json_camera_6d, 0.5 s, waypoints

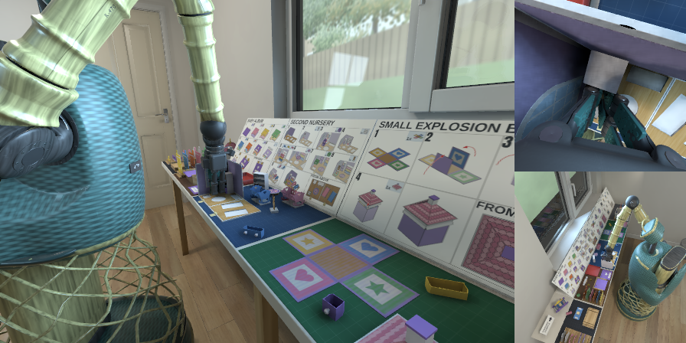R -149 64 899, -1 91 41, 48 36 -80, 6. Camera 304, -5 -97 -24
{"arm": {"position": [-0.149, 0.064, 0.899], "rotation": [0.876, -0.189, 0.444, 0.483, 0.365, -0.796], "gripper": 0.006}}

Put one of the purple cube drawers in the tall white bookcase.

{"arm": {"position": [-0.141, 0.062, 0.903], "rotation": [0.876, -0.189, 0.444, 0.483, 0.365, -0.796], "gripper": 0.004}}
